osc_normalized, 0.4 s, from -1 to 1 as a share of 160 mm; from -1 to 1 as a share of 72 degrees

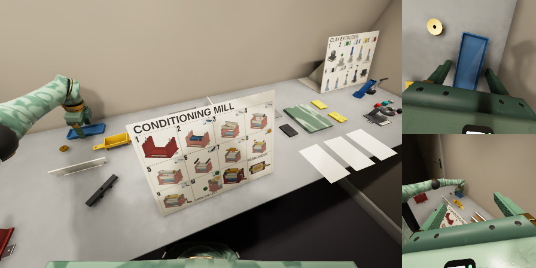R 396 -64 523, 44 85 -29, 87 -34 35, 110. L 596 541 25, -7 27 -96, 96 28 0, 80. Base. Head 0 50. Camera 178 0 487, 64 0 -77, 0 -100 0

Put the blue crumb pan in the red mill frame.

[0.000, 0.000, 0.000, 0.000, 0.000, 0.000, -1.00, -0.002, 0.002, -0.014, 0.000, 0.000, 0.000, 0.27, 0.000, 0.000, 0.000, 0.000, 0.000]
